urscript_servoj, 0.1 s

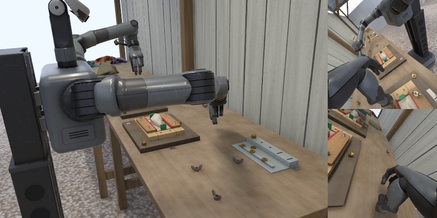R joints 87 40 -89 89 91 -37 5, 629 57 65, 1 1 -100, 48 88 1, 15, tips 17 25 108, 26 68 109, 6 44 75, -13 40 67. L joints 64 108 -59 76 143 -104 -95, 416 539 242, 1 0 -100, 0 100 0, 71, tips 16 -3 123, 27 -90 125, 6 -90 125, -13 -40 66. Torso joints 609. Base. Camera 23 -981 542, 32 89 -32, 93 -36 -6
servoj([1.5183, 0.7035, -1.5479, 1.5500, 1.5823, -0.6406, 0.0955]) # right
rq_move(216) # right
set_thumb([0.017, 0.025, 0.108]) # right
set_index([0.026, 0.068, 0.109]) # right
set_middle([0.006, 0.044, 0.075]) # right
set_ring([-0.013, 0.040, 0.067]) # right
servoj([1.1099, 1.8844, -1.0232, 1.3317, 2.5037, -1.8187, -1.6496]) # left
rq_move(67) # left
set_thumb([0.016, -0.003, 0.123]) # left
set_index([0.027, -0.090, 0.125]) # left
set_middle([0.006, -0.090, 0.125]) # left
set_ring([-0.013, -0.040, 0.066]) # left
set_torso([0.609])
set_base([0.000, 0.000, 0.0000])

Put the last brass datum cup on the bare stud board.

servoj([1.4915, 0.7339, -1.5420, 1.4781, 1.6230, -0.6507, 0.0346]) # right
set_thumb([0.017, 0.024, 0.108]) # right
set_ring([-0.013, 0.040, 0.066]) # right
servoj([1.1031, 1.8846, -1.0286, 1.3359, 2.5047, -1.8085, -1.6569]) # left
rq_move(66) # left
set_index([0.028, -0.090, 0.125]) # left
set_torso([0.613])
set_base([0.000, 0.000, -0.0001])
